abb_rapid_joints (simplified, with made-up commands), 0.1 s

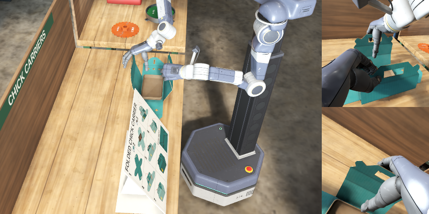R joints 30 82 -110 100 30 -75 114, 544 -109 1013, 20 10 -98, 90 -42 14, 90, tips 15 -6 125, 21 99 125, 4 99 126, -13 100 122, -26 89 109. L joints -20 4 14 108 48 -75 -3, 412 -16 1025, -18 -67 -72, -91 40 -14, 0, tips 16 -42 123, 19 -53 125, 4 -51 124, -12 -47 121, -27 -50 109. Torso joints 698. Base. Camera 1032 1292 2199, -29 -65 -70, -92 38 3
T_ROB_R: MoveAbsJ [30.1,82.2,-109.6,99.8,30.5,-75.5,114.5], v10, fine, tool0;
T_ROB_R: g_MoveTo 90.5;
T_ROB_R: Set_thumb [15.5,-6.3,124.5];
T_ROB_R: Set_index [21.3,99.4,125.1];
T_ROB_R: Set_middle [4.0,98.9,125.6];
T_ROB_R: Set_ring [-12.6,99.6,121.7];
T_ROB_R: Set_little [-26.0,89.1,108.5];
T_ROB_L: MoveAbsJ [-20.1,4.2,13.9,107.7,47.9,-74.7,-2.7], v10, fine, tool0;
T_ROB_L: g_MoveTo 0.0;
T_ROB_L: Set_thumb [16.3,-41.7,122.9];
T_ROB_L: Set_index [19.2,-53.4,125.5];
T_ROB_L: Set_middle [4.1,-51.2,124.3];
T_ROB_L: Set_ring [-11.8,-47.2,121.1];
T_ROB_L: Set_little [-27.4,-49.8,109.3];
Set_torso [698.1];
Set_base [0.0,0.0,0.0];

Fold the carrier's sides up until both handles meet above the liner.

T_ROB_R: MoveAbsJ [32.1,82.6,-108.1,99.8,34.9,-73.5,111.4], v80, fine, tool0;
T_ROB_R: g_MoveTo 90.4;
T_ROB_R: Set_thumb [15.5,-6.2,124.6];
T_ROB_R: Set_index [21.2,99.3,125.1];
T_ROB_R: Set_middle [4.1,98.7,125.6];
T_ROB_R: Set_ring [-12.5,100.0,121.3];
T_ROB_R: Set_little [-25.9,88.3,108.7];
T_ROB_L: MoveAbsJ [-20.3,4.7,13.7,107.2,47.6,-74.5,-2.5], v20, fine, tool0;
T_ROB_L: Set_thumb [14.3,-62.7,112.9];
T_ROB_L: Set_index [19.7,-33.4,115.7];
T_ROB_L: Set_middle [4.3,-48.9,123.1];
T_ROB_L: Set_ring [-11.6,-44.1,119.2];
T_ROB_L: Set_little [-27.1,-50.5,109.3];
